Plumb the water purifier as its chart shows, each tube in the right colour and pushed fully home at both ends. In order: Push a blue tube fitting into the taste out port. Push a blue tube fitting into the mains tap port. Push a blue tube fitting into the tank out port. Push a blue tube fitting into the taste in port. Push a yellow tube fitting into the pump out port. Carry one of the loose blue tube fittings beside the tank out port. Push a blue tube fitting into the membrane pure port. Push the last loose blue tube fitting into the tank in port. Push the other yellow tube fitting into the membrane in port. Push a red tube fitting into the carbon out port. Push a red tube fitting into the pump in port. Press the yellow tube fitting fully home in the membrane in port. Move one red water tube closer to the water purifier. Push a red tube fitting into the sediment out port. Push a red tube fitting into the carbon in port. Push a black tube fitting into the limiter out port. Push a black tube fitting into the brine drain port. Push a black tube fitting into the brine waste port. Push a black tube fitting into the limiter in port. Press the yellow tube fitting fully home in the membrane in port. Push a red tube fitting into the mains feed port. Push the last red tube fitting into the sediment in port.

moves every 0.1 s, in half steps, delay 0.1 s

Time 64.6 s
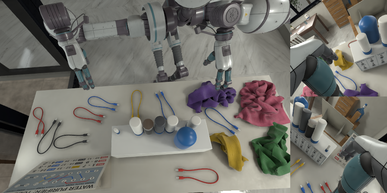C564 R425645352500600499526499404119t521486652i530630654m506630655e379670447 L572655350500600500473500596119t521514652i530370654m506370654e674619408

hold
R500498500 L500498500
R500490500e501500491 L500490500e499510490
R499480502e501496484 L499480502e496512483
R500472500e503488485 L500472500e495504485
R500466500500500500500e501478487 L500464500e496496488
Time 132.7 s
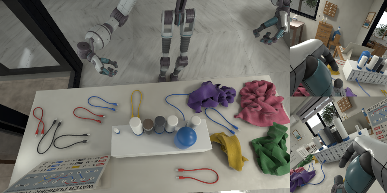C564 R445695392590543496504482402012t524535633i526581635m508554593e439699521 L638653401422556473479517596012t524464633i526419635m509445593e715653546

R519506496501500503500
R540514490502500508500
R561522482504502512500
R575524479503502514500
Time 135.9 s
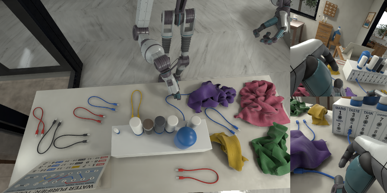C564 R546734367543590500500500400012t524535633i526581635m508554593e482716496 L638653401422556473479517596012t524464633i526419635m509445593e715653546

R512530500e491500506
R506526499500502500500e498500506
R503520499
R500516500
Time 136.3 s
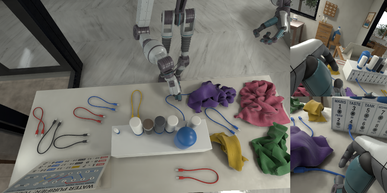C564 R548740367542591498495500400012t524535633i526581635m508554593e482716497 L638653401422556473479517596012t524464633i526419635m509445593e715653546

R499516502
hold
R500508500
R500508500
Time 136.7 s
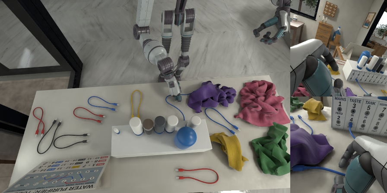C564 R548742367542591498495500400011t525536633i526580635m508554593e482716498 L638653401422556473479517596012t524464633i526419635m509445593e715653546

Rt499500501
Rt499501501i500499501
R501506498t499504501i500496501
Ri500495500
R501506498i500495500
Rt499502500i500495500
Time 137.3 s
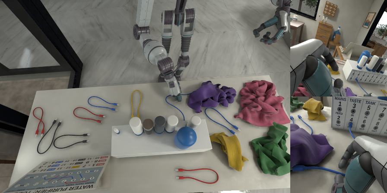C564 R548742367542591498495500400006t525539633i526576635m508554593e482716497 L638653401422556473479517596012t524464633i526419635m509445593e715653546

R501504498i500495500
Rt499503500i500495500
Rt500503500i501495500
Rt500504500i501495500
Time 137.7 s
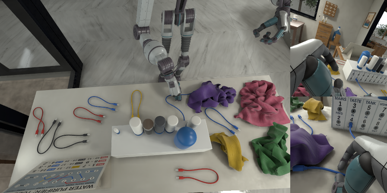C564 R548742366542591498495500400001t525541633i527571635m508554593e482716497 L638653401422556473479517596012t524464633i526419635m509445593e715653546

Ri501495500
Rt499504501i500497500
hold
Rt499504501i500497500
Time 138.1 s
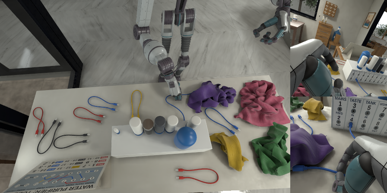C564 R548742366542591498495500400000t525544633i528566635m508554593e482716497 L638653401422556473479517596012t524464633i526419635m509445593e715653546

Rt499504500i500496499
Ri501496498
Rt500505498i501495497m500500499
R501502498t501513493i503487491m500500496
R506490499t502521488i504480486
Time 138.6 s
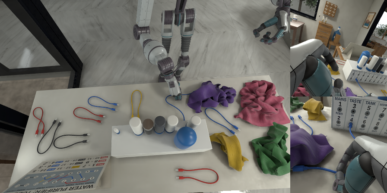C564 R548742367542591498495500400000t525546633i528565636m508554593e482716497 L638653401422556473479517596012t524464633i526419635m509445593e715653546

R509476497500498500500t503522487i505479485m500500496
R497470493500488500500t503521488i505480486m500500496
R477478492500478500500t502517490i504483488m500500496
R457494489500470500500t501514493i503486491m500500496
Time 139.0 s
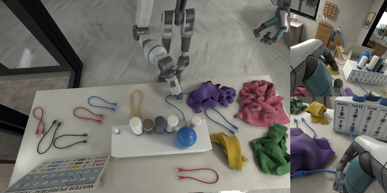C564 R548737366542591500501500400000t525547634i528565636m509555587e481716495 L638653401422556473479517596012t524464633i526419635m509445593e715653546

R442506487501466498500t501514492m500500496
R435512487501462498500t502517491i504484489m500500496
R433512486499462497500t502519489i504482487m500500496
R433510486499462497500t503521487i505480485m500500496
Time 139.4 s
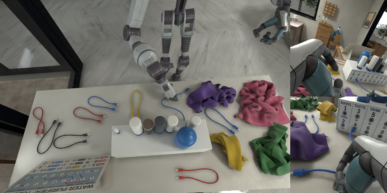C564 R536738364540591511526500403000t525547634i528565636m509555582e464709486 L638653401422556473479517596012t524464633i526419635m509445593e715653546

R432508487501464498500t503523486i505478484m500501497
R430506486501464498500
R430504486501462498500
R433500486501462498500i505478483
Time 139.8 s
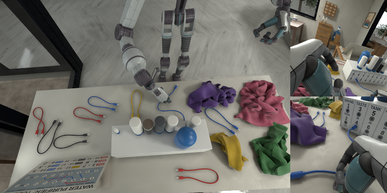C564 R522740361536591521550500414000t525547634i528565637m509556578e450701478 L638653401422556473479517596012t524464633i526419635m509445593e715653546

R437500488501464498500
R447502497501468498500
R462502507500472500500
R488504519500482500500
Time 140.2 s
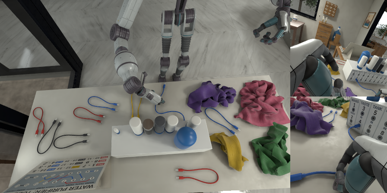C564 R509740360530591530572499431000t525547634i528565637m509556578e444693468 L638653401422556473479517596012t524464633i526419635m509445593e715653546

R511504524502492501500
R514506519t503521487i505479485
Rt502518490i504482488m500501499
Rt501514492i503486490m500501498
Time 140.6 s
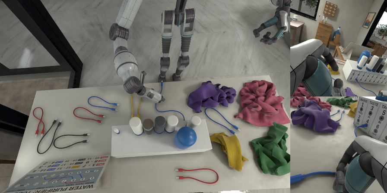C564 R510741364528591531574500433000t525547634i528565637m509556578e443693469 L638653401422556473479517596012t524464633i526419635m509445593e715653546

Rt501511494i503488492
Rm500499500
hold
Rm500500501
